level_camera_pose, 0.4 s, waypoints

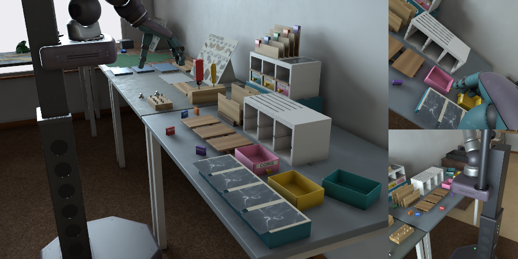R -107 243 1176, 0 100 0, 93 0 36, 96, tips 15 -12 123, 21 106 124, 4 106 125, -13 107 122, -28 104 102. Base. Camera 630, -1 36 93, 100 3 0
R473561544500600500593500536096t500500500i500500500m500500500r500500500l500500500 B500500500

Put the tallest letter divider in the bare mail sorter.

R473587544500600500593500536096
